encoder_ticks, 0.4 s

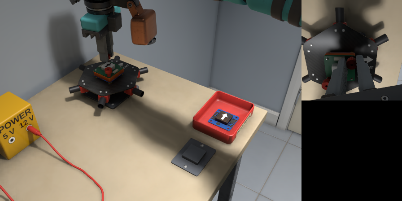R joints 8 24 75 0 81 159, 886 -111 896, 0 0 -100, 23 -97 0, 17. Camera 372 392 1329, 46 -61 -64, -81 -58 -2
2135,2317,2905,2047,2966,3861,17

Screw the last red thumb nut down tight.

2135,2317,2905,2047,2967,3940,0
